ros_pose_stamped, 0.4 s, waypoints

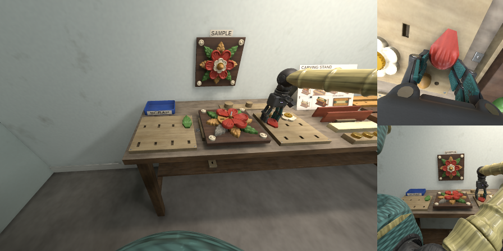R 866 -248 -6, 0 -1 -100, -36 93 -1, 57. Camera 133 25 405, 76 24 -60, 30 -96 0
pose: {position: {x: 0.8662, y: -0.2481, z: -0.0064}, orientation: {x: 0.184, y: -0.983, z: 0.004, w: 0.002}}
gripper: {position: 0.0566}

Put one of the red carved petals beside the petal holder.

pose: {position: {x: 0.8660, y: -0.2473, z: -0.0068}, orientation: {x: 0.184, y: -0.983, z: 0.004, w: 0.001}}
gripper: {position: 0.0698}
